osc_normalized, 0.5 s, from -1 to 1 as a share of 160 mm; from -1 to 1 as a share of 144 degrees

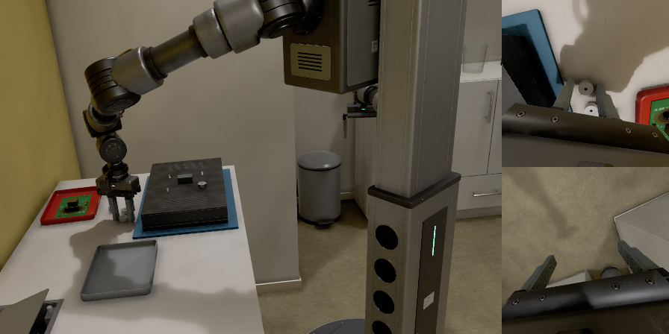R 425 -503 25, 0 0 -100, 74 68 0, 110. L 507 458 15, 0 0 -100, 85 52 0, 38. Base. Camera -702 972 645, 72 -59 -37, -65 -76 -6

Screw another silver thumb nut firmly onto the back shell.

[0.000, 0.000, 0.000, 0.000, 0.000, 0.000, -1.00, -0.003, 0.004, -0.003, 0.000, 0.000, 0.001, 0.63, 0.000, 0.000, 0.000]
